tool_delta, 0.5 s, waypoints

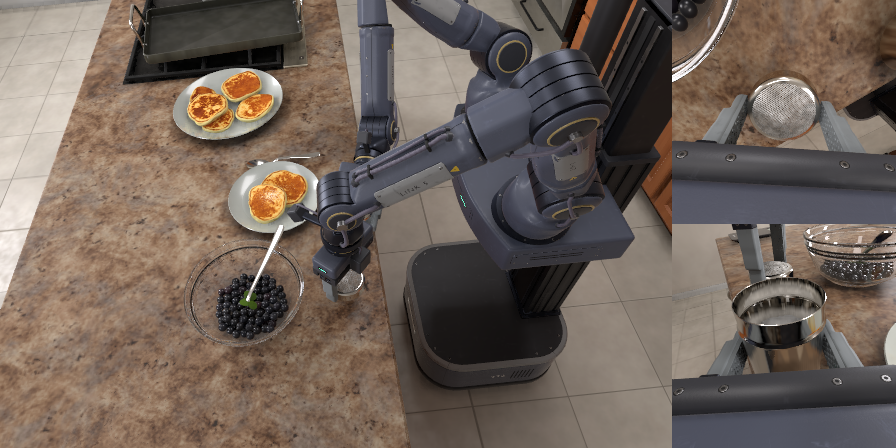R -3 792 602, -25 21 -95, -97 0 26, 67. L -23 778 460, 0 100 1, 60 -1 80, 72. Camera 835, -4 80 60, 100 5 0

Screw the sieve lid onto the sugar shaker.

R499501500499501500490 L528555421496499515490
